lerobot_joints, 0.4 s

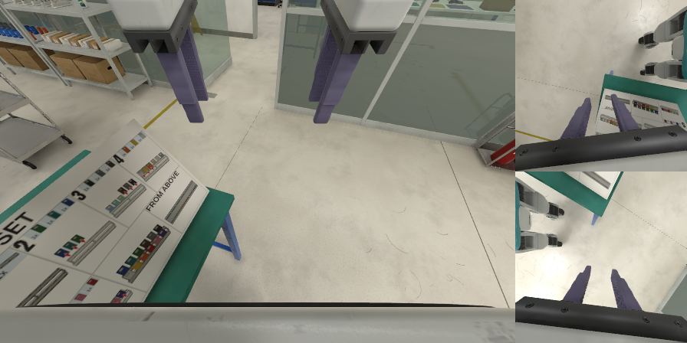R joints 138 27 -112 98 -56 85 -28, 438 -111 356, 14 0 -99, 99 0 14, 46. L joints 127 29 -98 97 -64 94 -23, 439 107 357, 14 0 -99, -99 0 -14, 46. Torso joints 396. Base. Head 0 52. Camera 145 0 538, 62 0 -79, 0 -100 0
{"right_j1.pos": 137.8, "right_j2.pos": 27.3, "right_j3.pos": -111.8, "right_j4.pos": 97.6, "right_j5.pos": -55.7, "right_j6.pos": 85.0, "right_j7.pos": -28.1, "right_grip.pos": 36, "left_j1.pos": 126.9, "left_j2.pos": 29.1, "left_j3.pos": -97.5, "left_j4.pos": 97.1, "left_j5.pos": -64.4, "left_j6.pos": 93.9, "left_j7.pos": -22.8, "left_grip.pos": 36, "t1.pos": 395.9, "forward.pos": 0.0, "left.pos": 0.0, "turn_left.pos": 0.0, "pan.pos": 0.0, "tilt.pos": 52.0}

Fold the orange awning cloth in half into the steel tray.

{"right_j1.pos": 137.7, "right_j2.pos": 27.0, "right_j3.pos": -111.8, "right_j4.pos": 97.5, "right_j5.pos": -55.6, "right_j6.pos": 85.1, "right_j7.pos": -28.0, "right_grip.pos": 36, "left_j1.pos": 126.8, "left_j2.pos": 29.4, "left_j3.pos": -97.5, "left_j4.pos": 97.4, "left_j5.pos": -64.5, "left_j6.pos": 93.8, "left_j7.pos": -22.9, "left_grip.pos": 36, "t1.pos": 395.9, "forward.pos": -13.8, "left.pos": 0.8, "turn_left.pos": -10.6, "pan.pos": 0.0, "tilt.pos": 52.0}
